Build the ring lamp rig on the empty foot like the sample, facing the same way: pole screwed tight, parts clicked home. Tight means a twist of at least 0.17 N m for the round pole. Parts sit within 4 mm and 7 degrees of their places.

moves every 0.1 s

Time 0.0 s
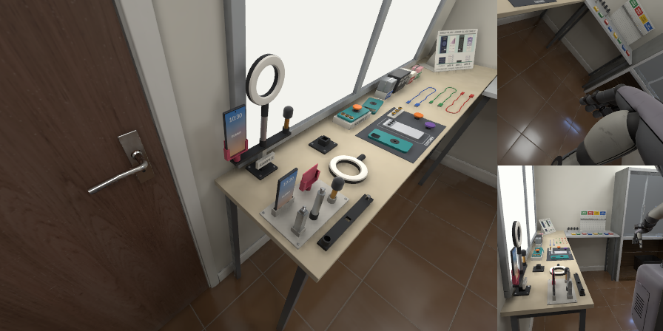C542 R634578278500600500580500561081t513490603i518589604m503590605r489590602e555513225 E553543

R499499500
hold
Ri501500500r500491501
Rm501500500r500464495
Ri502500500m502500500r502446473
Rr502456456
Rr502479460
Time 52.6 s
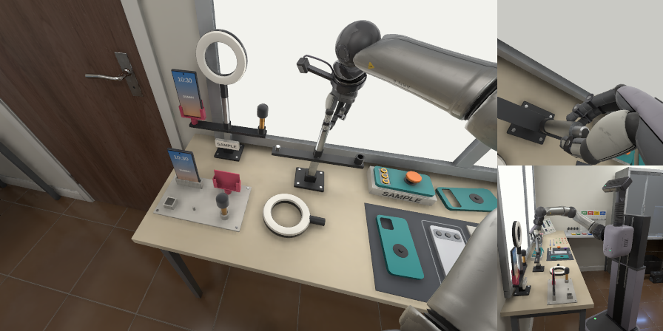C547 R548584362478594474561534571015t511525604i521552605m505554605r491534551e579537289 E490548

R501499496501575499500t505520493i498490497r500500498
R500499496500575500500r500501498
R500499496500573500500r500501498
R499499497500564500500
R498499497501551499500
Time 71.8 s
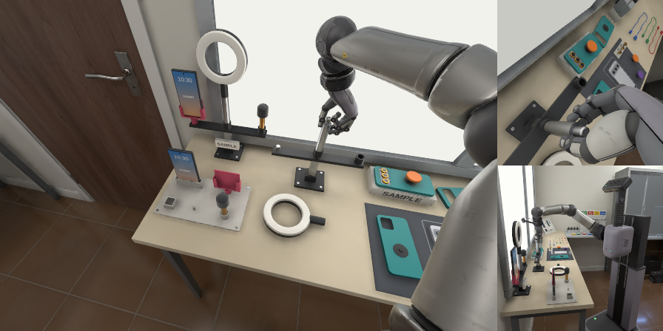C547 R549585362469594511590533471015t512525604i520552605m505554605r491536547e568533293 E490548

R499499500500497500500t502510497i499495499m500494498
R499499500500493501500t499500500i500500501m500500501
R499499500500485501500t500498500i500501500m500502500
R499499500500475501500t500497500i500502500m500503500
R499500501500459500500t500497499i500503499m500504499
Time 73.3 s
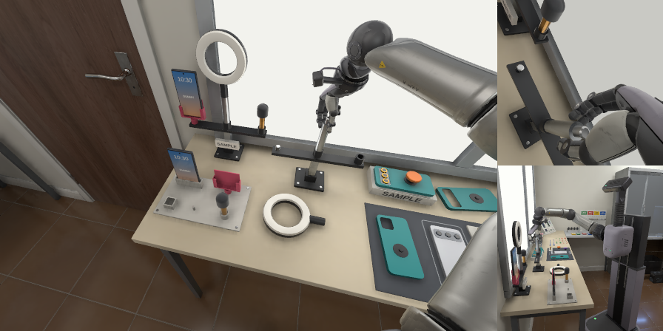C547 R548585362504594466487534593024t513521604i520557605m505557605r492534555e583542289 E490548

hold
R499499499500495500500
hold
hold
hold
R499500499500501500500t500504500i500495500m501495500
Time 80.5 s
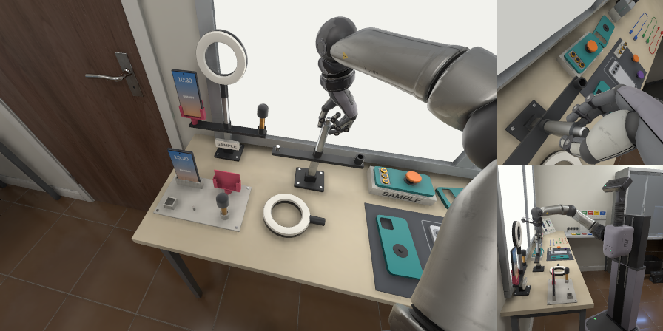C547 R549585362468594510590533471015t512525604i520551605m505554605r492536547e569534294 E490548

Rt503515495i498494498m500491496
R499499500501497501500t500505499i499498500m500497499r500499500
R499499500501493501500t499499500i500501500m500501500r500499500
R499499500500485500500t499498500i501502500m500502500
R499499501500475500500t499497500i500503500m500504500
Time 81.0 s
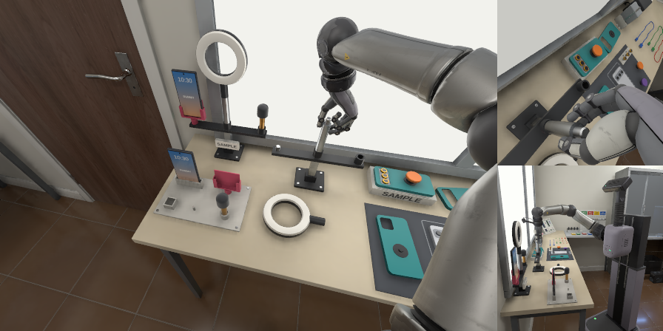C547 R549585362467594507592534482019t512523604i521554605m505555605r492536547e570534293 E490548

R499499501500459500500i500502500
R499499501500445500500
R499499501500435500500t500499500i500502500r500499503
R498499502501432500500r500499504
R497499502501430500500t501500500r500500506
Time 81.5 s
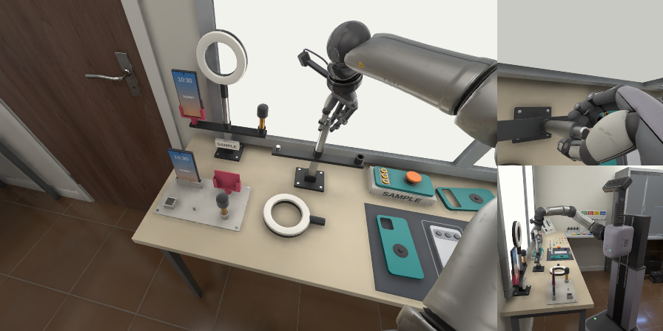C547 R548585362472594480575534556024t512521604i520557605m505558605r492535550e577536290 E490548

R497499501501430500500r500499505
R497500500500430499500r500499504
R496499500500432499500
R496499500500441499500
R497499500501453500500r500500501
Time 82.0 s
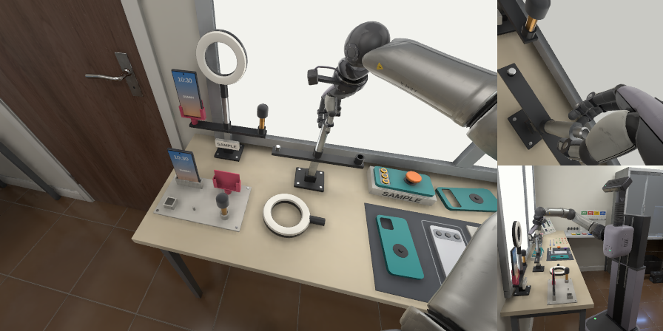C547 R548585362501594466497534594024t513521604i520557605m505558605r492534555e583542289 E490548

R498500499500471500500
hold
R499499499500495500500
hold
hold
hold
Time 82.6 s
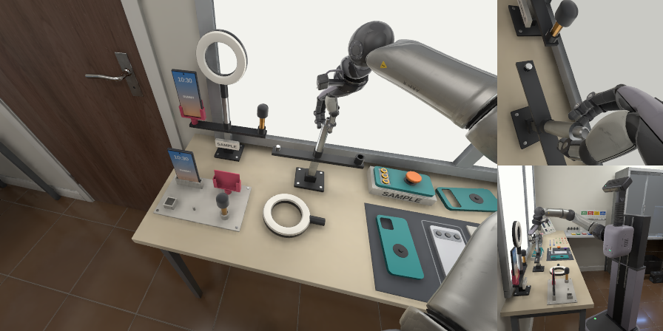C547 R548585362507594467479534592024t513521604i520557605m505558605r492534555e584544289 E490548

R500499499500501500500t500505500i499495500m500495500
hold
R499499499500502500500i500495500m500495500
R499499499500504500500t500499500i500499500m500495500
R499500499500507500500t500504499i500497499m500498499
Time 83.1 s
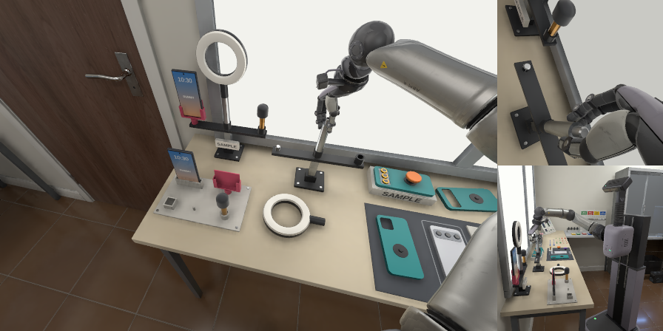C547 R548585362506594467482534592018t512523605i520554606m505553606r492534555e584544289 E490548

R500500499500511500500t501513496i499494498m500495497r500500498
R500499499500519500500t502518495i499492498m500494497
R501499499500530500500t502516495m500493497r500500497
R501499499500543500500
R502499499500555499500r500500498
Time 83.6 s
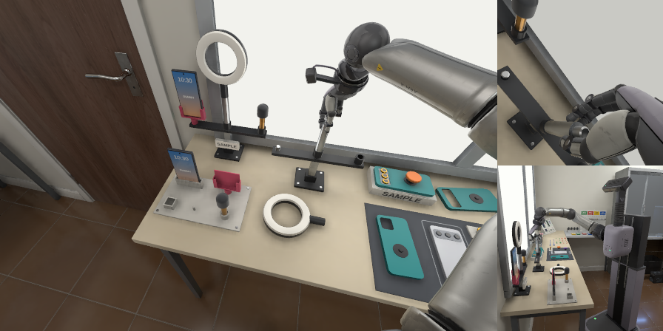C547 R548585362492594467520534592015t512525604i521552605m505554605r492534552e583542288 E490548

R502499498500562499500r500500498e485483501
R502499498500565500500
R502499497500566500500t503515496r500500498
R502499497500566500500
R501499497500566500500t504515496m499492497r500500498
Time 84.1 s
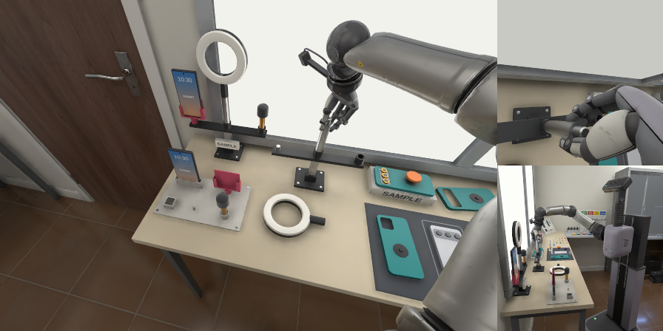C547 R549585362469594487586534537015t512525604i521552605m505554605r492534550e576535290 E490548

R500499496500565500500
R500499496500557500500
R500499497500546500500t504515495r500501499
R500499498500529500500
hold
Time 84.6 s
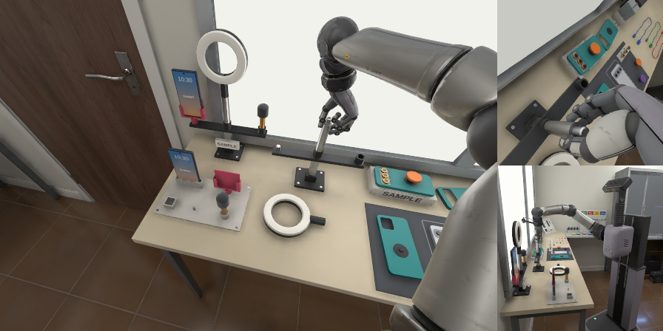C547 R549585362468594510590534473015t512525605i521552606m505554605r492535548e569534293 E490548

Rt504517494i498492497m500492496r500501499
Rt504519493i498491497m500491496
Rt504521492i498490496m500490495r500501499
Rm500490496
R499499499500498500500t502511497i499495498m500495498
R499499500500496500500t500499500i500501500m500500501
R499499500500489500500t500498500i500502500m500502500
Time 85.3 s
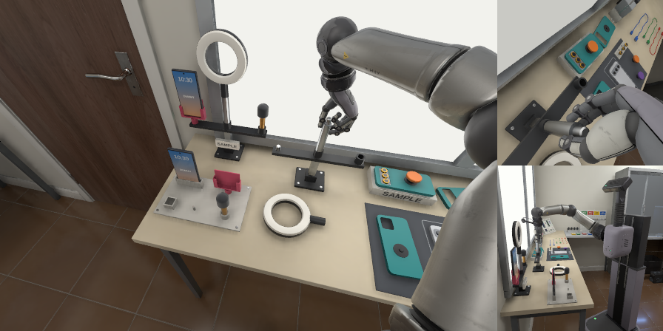C547 R549585362468594510590533473016t512524605i520552605m504553605r492536547e569534294 E490548

R500499500500481500500t500497500i500503500m500503500
R500499501500467501500t500497500i500503500m500504500
R499499501500451501500i500503500
R498499502501439501500m500501500
R498499502501433500500i500502500r500499504
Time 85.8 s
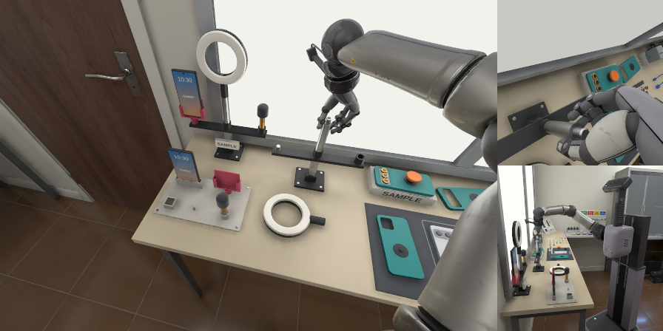C547 R549585362466594492591534522024t512521605i520556605m505557605r492536547e574535291 E490548

R497499501501431500500r500498505
R497499501500430499500m501500500r500498506
R496499501500430500500t500501500r500499505
R496499501500430500500
R496499500500436500500
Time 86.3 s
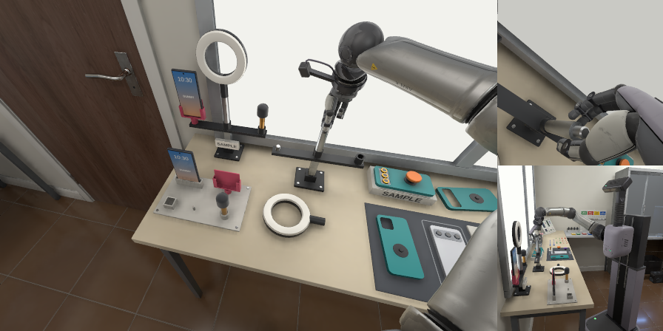C547 R548585362489594467529535589024t512521605i520557605m505557605r492534554e582540289 E490548

R497499499501446500500r500500501
R498499499501462500500
R499499499501479500500
R499499499500491500500
hold
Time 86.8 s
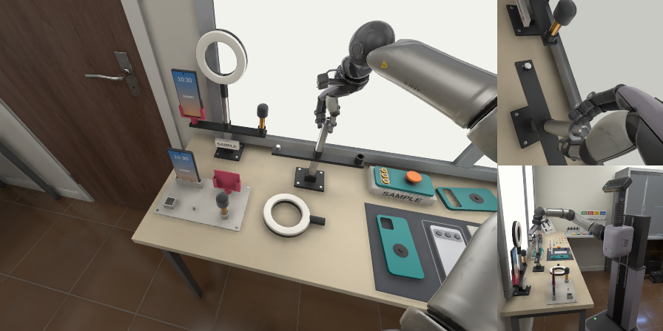C547 R548585362507594467480534592024t512521605i520557605m505557605r492534555e584543289 E490548

hold
hold
Rt500505500i499496500m500496500
R499499499500501499500i499495500m500495500
R499499499500502499500t500505500m500495500
R499499499500504500500t500501500i500499500m500499500
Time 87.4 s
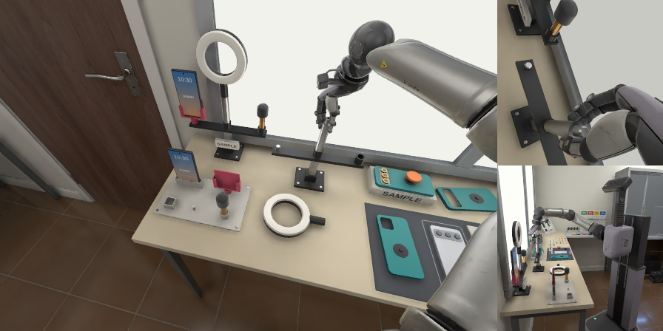C547 R548585362507594466481534592018t512524605i520554606m506554606r492534555e583543289 E490548

R500499499500508500500t501509497i500497499m500496498r500500499
R500500499500513500500t502517494i499493497m499493496r500500498
R500499499500522500500t503522491i499490496m499489495r500500497
R500499499500533500500t503521492
R501499499500549500500i498491498r500500498
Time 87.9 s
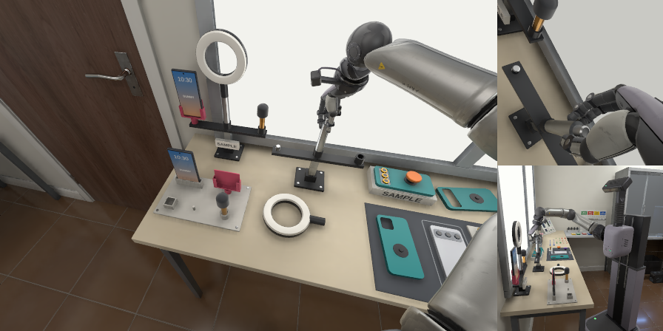C547 R548585362498594466503534594015t512526604i520553604m505554605r492534553e583542288 E490548

R502499498500562500500t503520493i498492498r500500498
R502499498500570500500r500500498
R502499497500573499500
R501499496500574499500r500500498
R500499496501575499500e475486509
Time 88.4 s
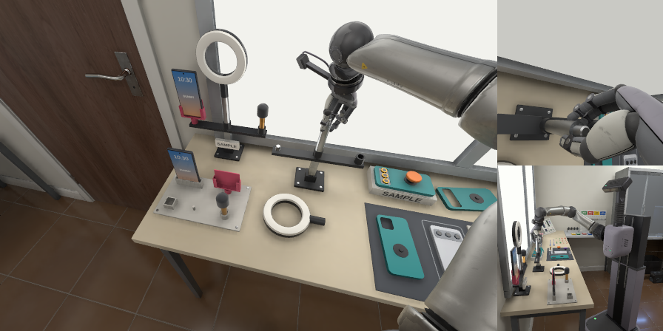C547 R549585362471594482580534550015t512526604i520553605m505554605r492534550e577536290 E490548

R500499496501575500500e475489511
R499499496501573500500r500501498
R499499497500564500500
R498499497500551500500
R498499498500532500500
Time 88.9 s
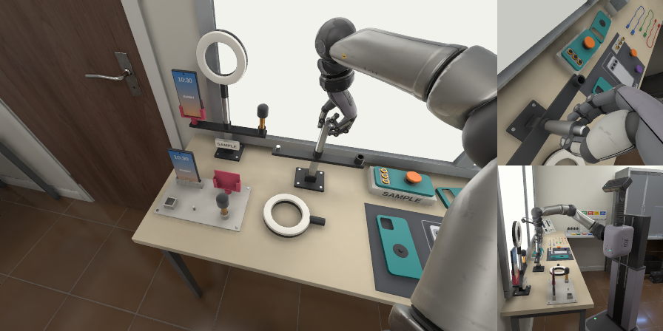C547 R549585362470594515586533461015t512526604i520553605m505554605r492535548e568534294 E490548

Rr500501499
hold
hold
hold
R499499499501498500500t502515495i499493498m500491497
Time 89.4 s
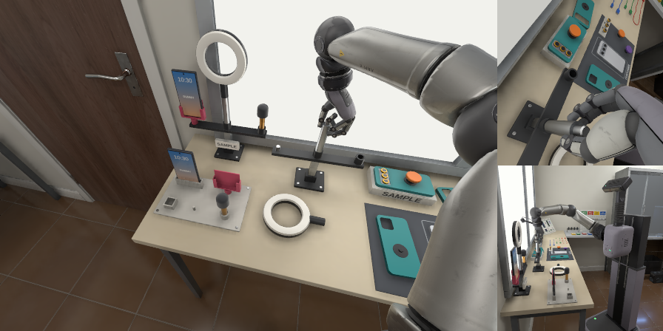C547 R548585362472594518580533450015t512526604i520553605m505554605r492536547e566534295 E490548

R500499499501494500500t501505499i500498499m500497499
R500499500500486500500t500499500i500501500m500501500
R500499500500476500500t500498500i500502500m500503500
R500499501500461500500t500497500i500503500m500504500
R500499501500447501500
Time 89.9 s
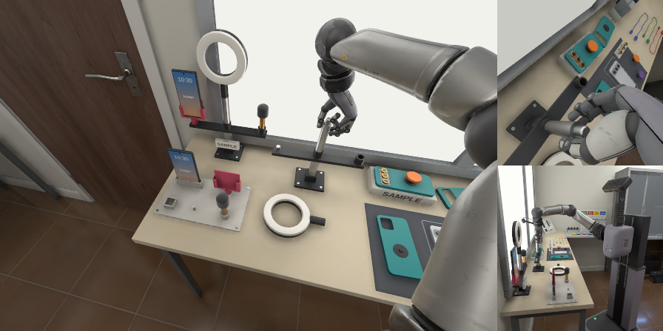C547 R549585362468594508592533479021t512523604i520556605m505557605r492536547e569534293 E490548

R499499502500437501500i500501500m500501500
R499499502500433500500t500498500r500499504
R498499502500432500500i500501500r500499505
R498499502500432499500t501499500r500500506
R497499501501432500500r500499505
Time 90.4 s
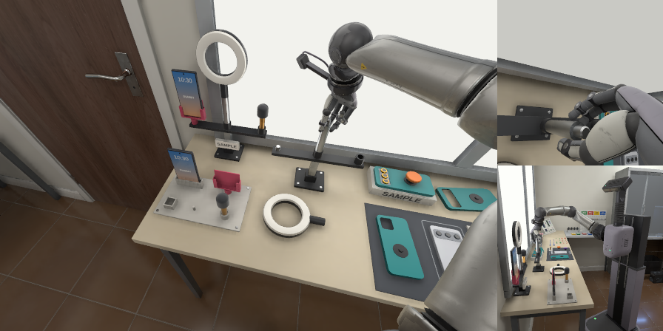C547 R548585362475594477569534564024t512521604i520557605m505558605r492535552e578537289 E490548

R497499501501432500500r500499504
R497499500500432499500
R497499500500434499500
R497499500500443499500m501500500
R498499500500455500500
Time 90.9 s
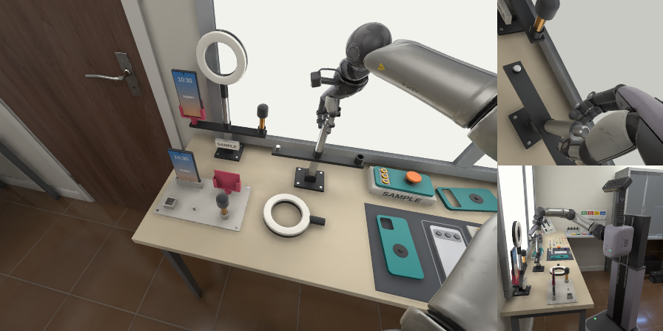C547 R548585362503594466490534594024t513521604i520558605m505558605r492534555e583542288 E490548

R498499499501472500500
hold
R499499499500495500500
hold
hold
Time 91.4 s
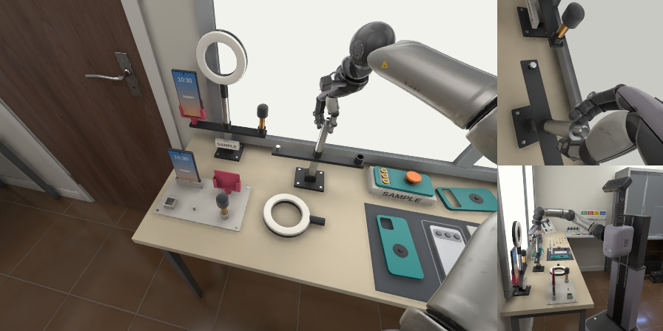C547 R548585362509594468473534590024t513521604i520558605m506558605r492534555e584544289 E490548

hold
R499499499500501500500t500505500i500496500m500495500
hold
R499499499500503500500i500496500m500495500
R499499499500504500500t500499500i500496500m500499500
R499500499500508499500t500501499i499499500
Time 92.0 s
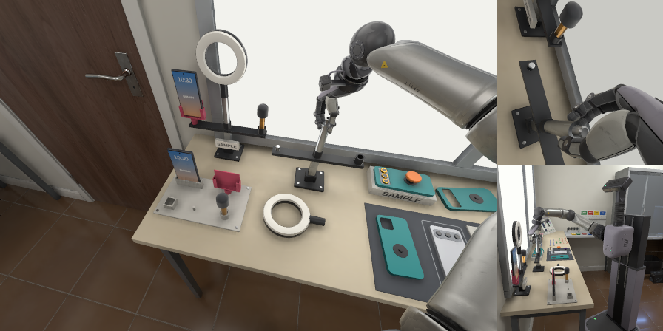C547 R548585362508594467476534591018t513523605i521554605m506554606r492534555e584544289 E490548

R500500499500512499500t501509497i499497499m499495498r500500499
R501499499500522500500t502517495i499495498m499492497r500500498
R501499499500533500500i499494498
R502499498500549500500r500500497
R502499498500561499500
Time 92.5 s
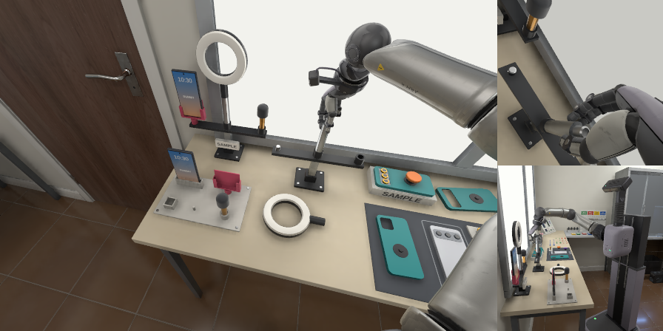C547 R548585362496594466510534593016t513525604i520553605m505554606r492534553e583542288 E490548

R502499497500570500500t501514496r500500498
R502499497501573500500r500500498
R502499496501575500500
R501499496500575500500t501515495m500491496r500500498
R500499496500575500500t501514496r500500498
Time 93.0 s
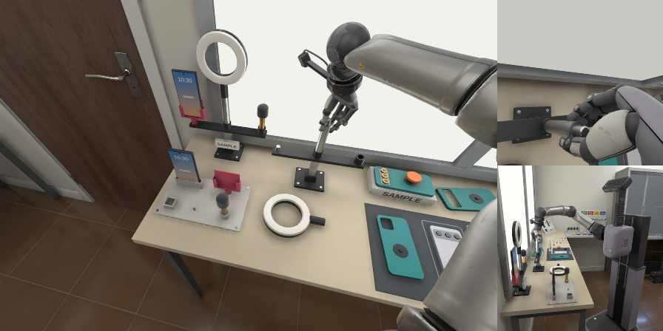C547 R549585362469594487586534537016t512526604i520553605m505554606r492534550e576536290 E490548

R499499496500573500500r500501498e474492512
R499499496500564499500t502514496
R498499496500551499500
R498499497500532500500
Rr500501499
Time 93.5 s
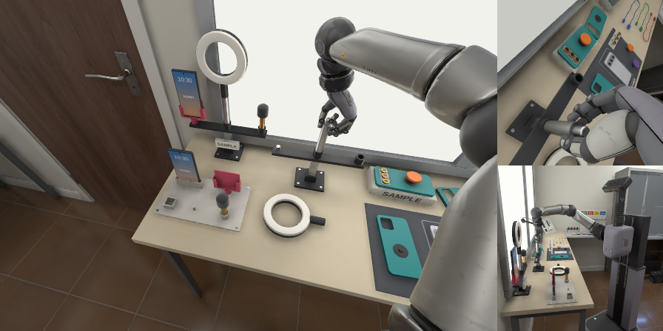C547 R549585362470594515585533459016t512526604i520553605m505554605r492535548e568534294 E490548

hold
R499499499
hold
hold
R499499499500498500500t501507498i499497499m500495498
R499499499500495500500t499500500i500499500m500499500
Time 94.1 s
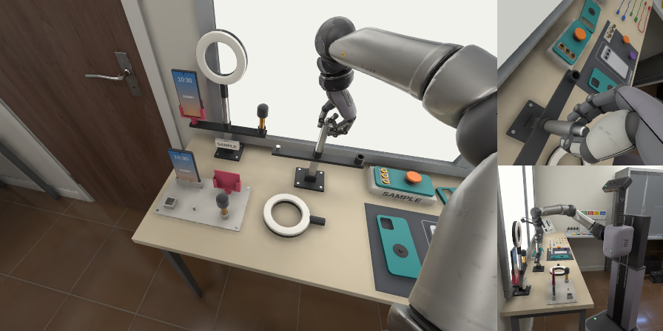C547 R549585362471594516583533455016t512525604i520553605m505554605r492536547e567534295 E490548

R499499499500487500500t500498500i500502500m500502500
R500499500501478500500t500497500i500503500m500503500
R500499501501463500500i500503500m500504500
R499499501500449500500
R499499502500440500500t500499500m500501500r500499502
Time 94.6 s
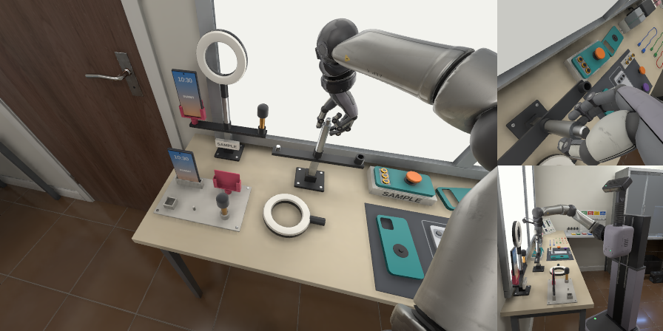C547 R548585362466594504594534491023t512522604i520556605m505558605r492536547e571534293 E490548

R499499502500436500500r500499504
R498499502500435500500r500498505
R498499501500435499500i500501500r500499505
R497499501500435499500t501499500r500500504
R497499501500435500500r500500503
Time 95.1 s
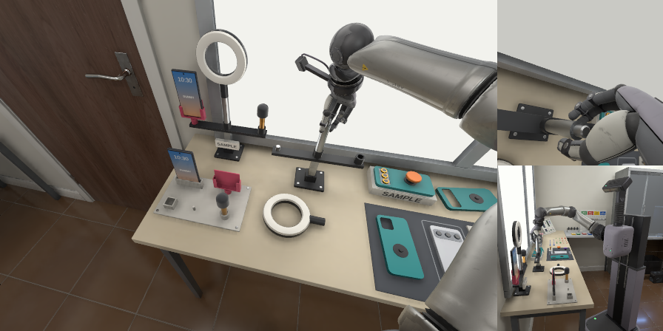C547 R548585362478594475562534570024t512521604i520557605m505558605r492534553e579538289 E490548

R497499501500435500500
R497499500500437500500
R497499500500446500500
R498499500500458500500
R498499499500474500500
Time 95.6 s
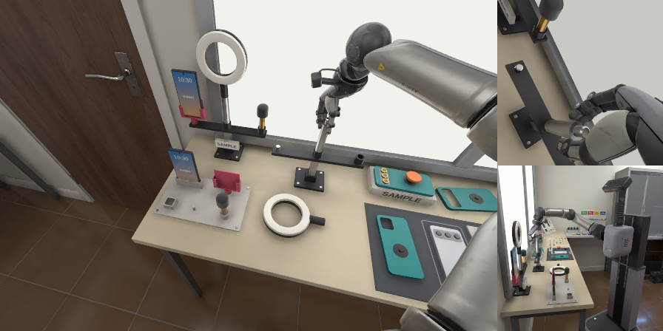C547 R548585362504594466489534593025t513521604i520558605m505558605r492534555e583543289 E490548

R499499499
hold
hold
hold
Rt500504500i500497500m500495500
R499499499500501500500t500505500i500496500m500494500
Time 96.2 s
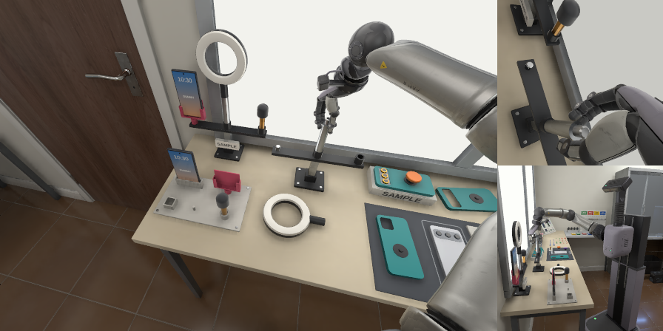C547 R548585362508594467478534591024t513521604i520557605m505557606r492534555e584544289 E490548

R499499499500502500500i500496500m500494500
R499499499500504500500t500504500i500496500m500499499
R499499499500507499500t500499500i500495500
R500499499500511499500t500504499i499499500m500496499
R500499499500520500500t501512496i499496498m500492497r500500498
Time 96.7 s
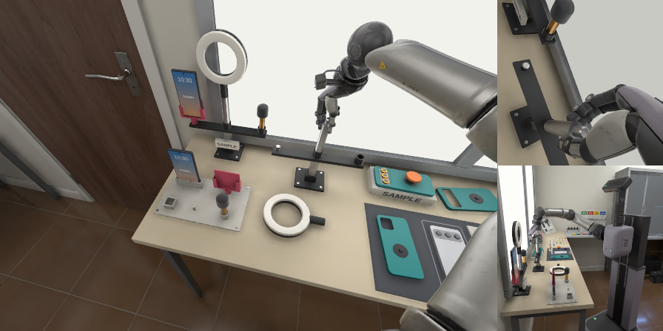C547 R548585362506594466486534593018t512523605i520553606m505554605r492534555e583543289 E490548

R500500499501529500500t502517495i498494498m499491497
R501500498500543500500i499494498r500500497
R501499498500554500500t502515495
R502500498500562500500r500500498
R502500497500565500500t502516495i499493498m500490497r500500498
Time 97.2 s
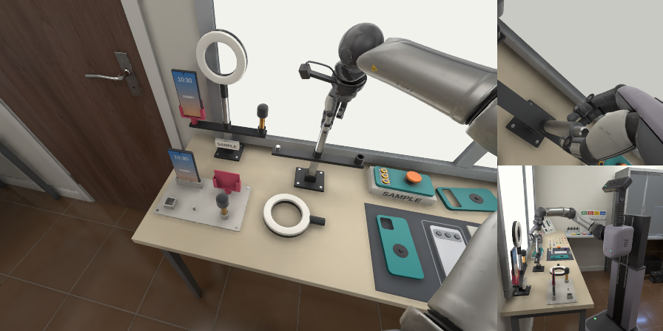C547 R548585362484594470543534584016t512525604i520553605m505554605r492534552e581539288 E490548

R501500497500566500500t503517494m500490496r500500498
R501499497500567500500t503519493i499492497m500489496r500500498
R500500496500567500500t503521492m500488495r500500498
R499499496500565500500r500501498
R499499497500556500500
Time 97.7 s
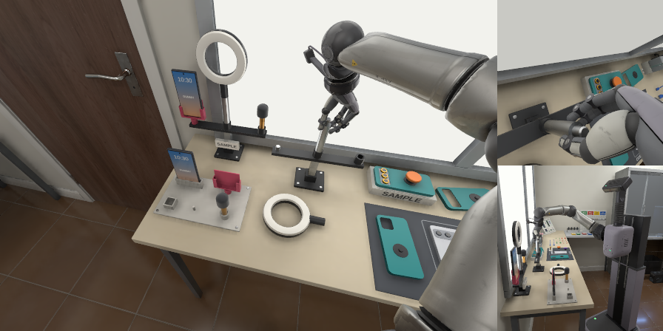C547 R549585362466594496593534512015t513525604i520552605m505554605r492534549e573535292 E490548

R498499498500545500500
R499499498500529500500
R499499499r500501499
Rt502517494i498493498m499489496
Rt502514496i499495499m499491497
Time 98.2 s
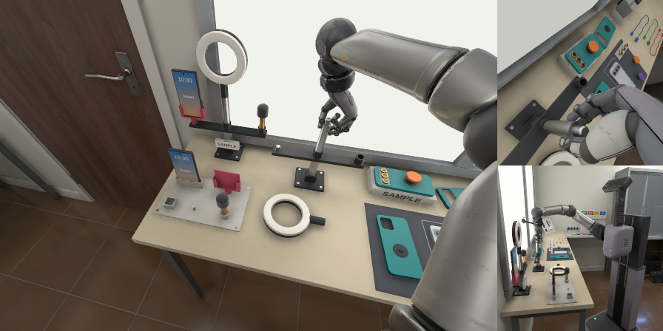C547 R549585362468594509590533473015t513525604i520552605m505554605r492535547e569534294 E490548

Rr500501499
Ri499494498
R499500500501499501500t501507498i499497499m500495498
R499500500501497500500t500501500i499500500m501500500r500499501
R499499500500492500500t500499500i500502500m500502500
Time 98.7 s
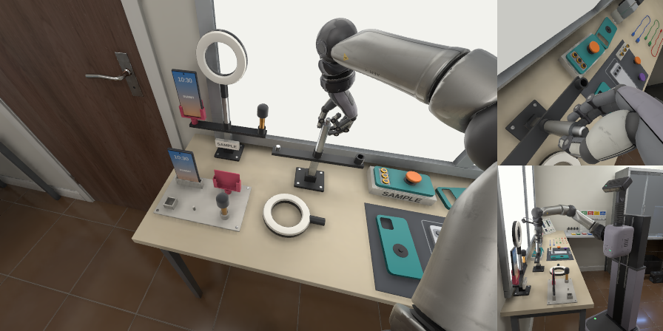C547 R549585362468594509591534475017t512524605i520553605m505554606r492536547e569535294 E490548

R499499500500485500500t500498500i500503500m500504500
R499500501500473501500t500497500i500503500m500504500e507498494
R499500501501460501500
R499499501501449500500r500500501
R498499501501444500500r500499504
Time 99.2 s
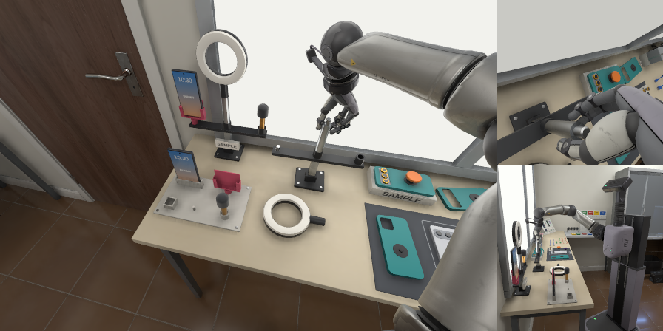C547 R549585362467594493591534522024t512521605i520557605m505558606r492535548e573534291 E490548

R498499502500448500500r500499505
R498499501500457500500i500501500r500499505
R499499501500470500500r500500504
R499499500500483500500r500500503
hold
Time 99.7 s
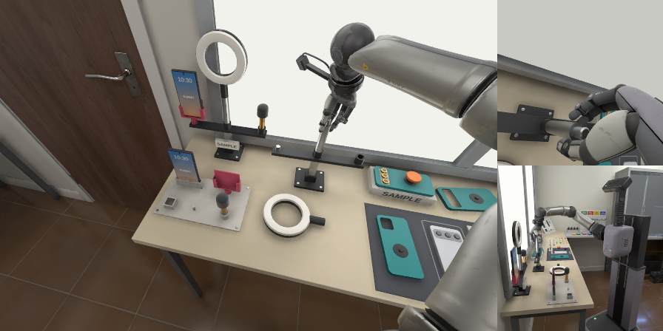C547 R548585362474594477569534563025t512521605i520558605m505558606r492534555e578537289 E490548

hold
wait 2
Rt500506500i500495500m500494500
R499499499500501500500
R499499499500502500500i500495500m500494500
R499499499500504500500t500500499i500495500m500499499
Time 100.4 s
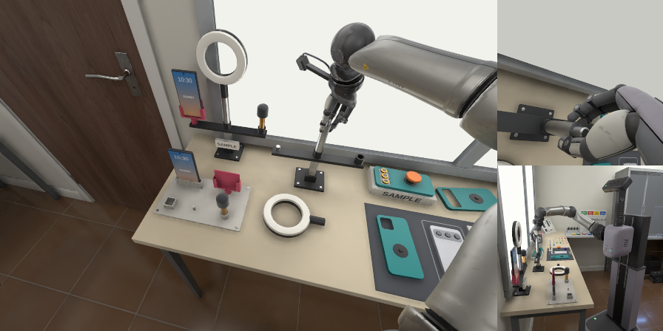C547 R548585362474594477569534563018t512524605i520554605m505554606r492534555e578537289 E490548

R499500499500508500500t500505498i500498499m500496498
R499500498500513500500t501514496i499495498m500493497r500500499
R500499498500522500500t502521493i499493497m500490496r500500497
R500499497500533500500
R500499497500548500500m499489496
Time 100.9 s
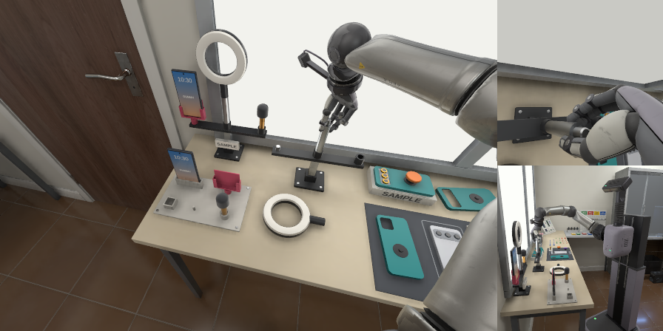C547 R549585362469594484582534545016t512525604i520551605m506554606r492534553e576536290 E490548

R500499496500559500500t503519494r500500498
R500499496500559500500r500500498
R499499496500550500500
R499499497500532500500m500488495r500500498
hold
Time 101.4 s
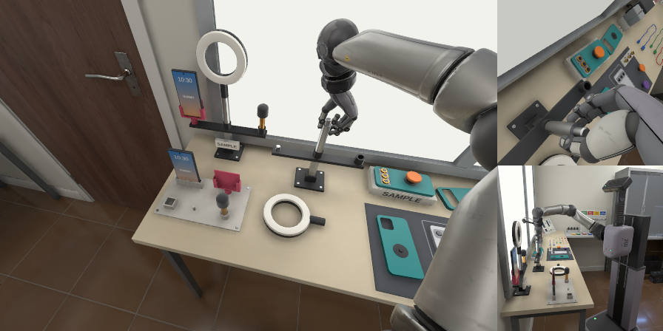C547 R549585362467594509591534477015t512526604i520551605m505555606r492534550e570534293 E490548

hold
Rr500501498
Rt503515495i499495499m499489496
hold
R499499499500499500500t501508498i499497499m499495498
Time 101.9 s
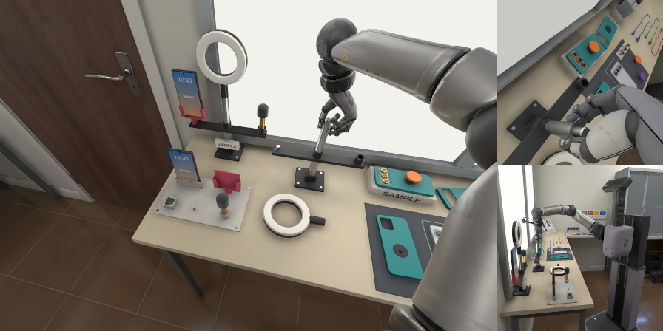C547 R549585362468594510590534473015t512525604i520552605m506555606r492535548e569534293 E490548

R499500499500497500500t499500500i500500499m501500500r500499501
R499500500500490500500t500499500i500501500m501502500
R499499500500481501500t500498500i500503500m501503500
R499499501499467500500t500497500i500504500m500504500
R499499501498452499500t500495500i500506500m500505500r500500502
